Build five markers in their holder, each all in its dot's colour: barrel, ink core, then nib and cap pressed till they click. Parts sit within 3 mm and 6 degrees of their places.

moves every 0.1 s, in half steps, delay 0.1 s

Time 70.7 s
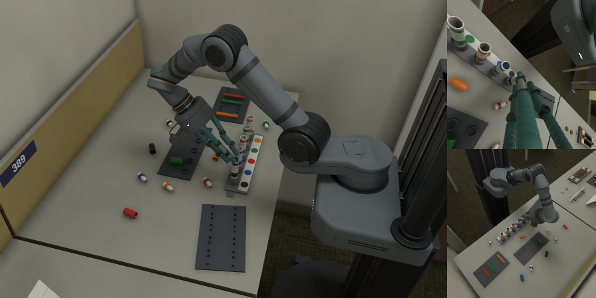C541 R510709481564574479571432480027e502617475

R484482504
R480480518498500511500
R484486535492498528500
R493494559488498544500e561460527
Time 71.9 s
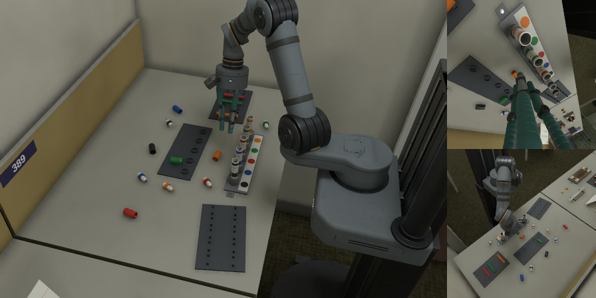C541 R508711521491596475599506486024e535605496

R514524597518510548500
R520524591520512545500
R526522588520514540500
R534522579521516538500
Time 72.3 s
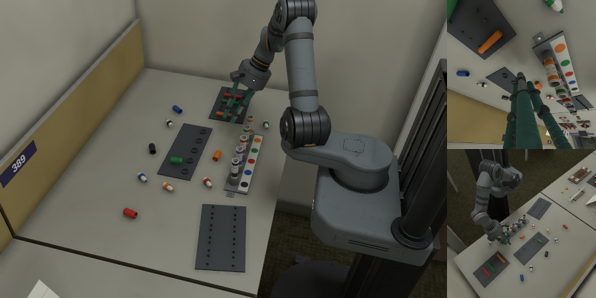C541 R512716542456589489589542483024e549609508

R535520573521516538500
R533520562521514538500
R526518553522514537500
R516514535517512529500
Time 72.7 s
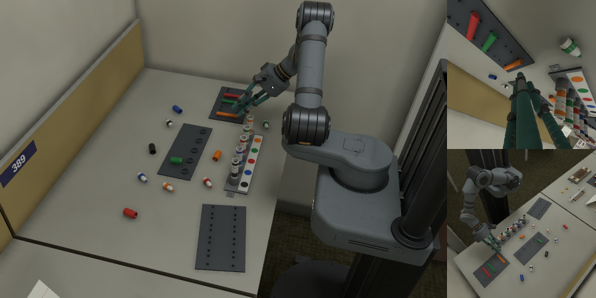C541 R520721558434574508573567483024e564619518

R504510516511508516500
R497506505506504506500
hold
hold
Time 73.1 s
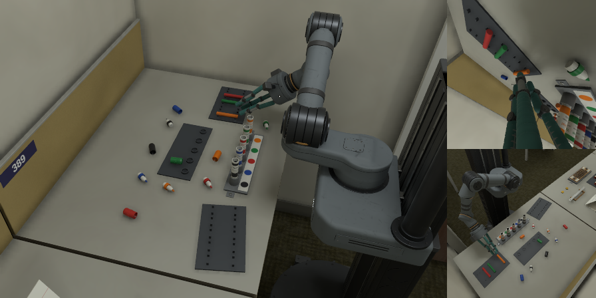C541 R523723563425563518562577485024e571626520

hold
R485512502
R470526507
R463532508
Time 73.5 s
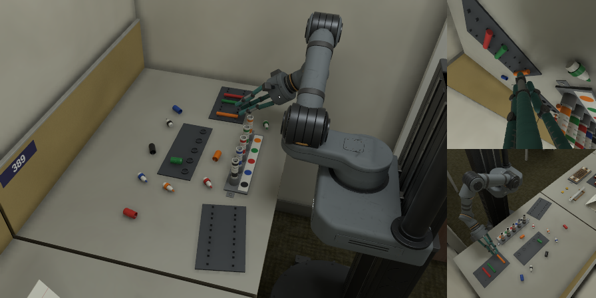C541 R522724563425563519561577485024e570627520

R465528507
R476520504
R486512503500500500490
R493504503
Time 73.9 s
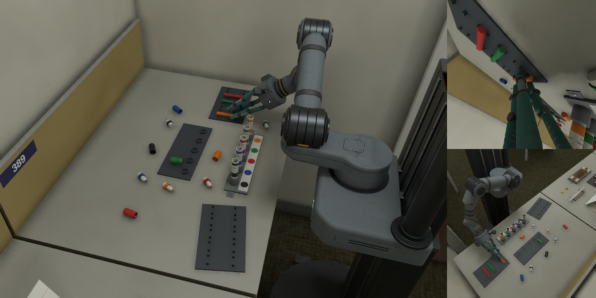C541 R515730565425563518562577485024e566632523

hold
hold
hold
hold
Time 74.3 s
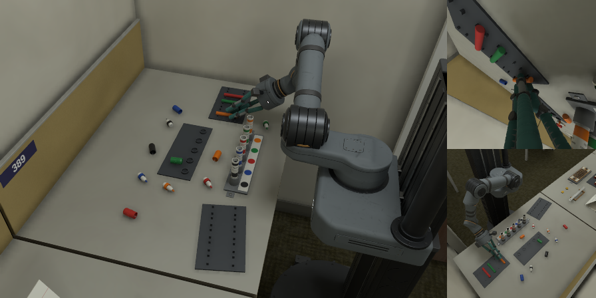C541 R514731565425563518562577485017e565633523

R500498500
R500484500500500500506
R501466498499498497500
R504454489499488483500
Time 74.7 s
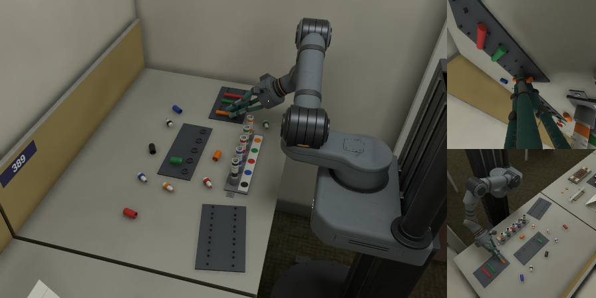C541 R514728565425563518562577485017e565632523

R510452480495478466500
R515450472495474455500
R518448466495474450500
R518450462495476450500
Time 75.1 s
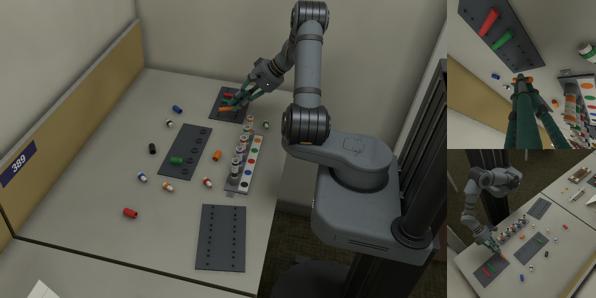C541 R516718560441581506581559494017e559617517

R518452459496478449500
R517454461498480450500
R515454460499484448500
R513458459498488445500
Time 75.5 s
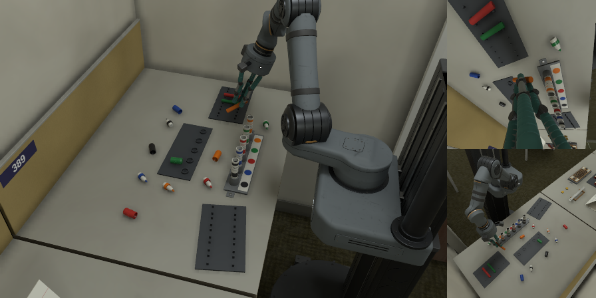C541 R519707552473596498596527506017e549605506

R510460460500490442500
R510462460503494441500
R510464460506496440500
R511468458508498440500
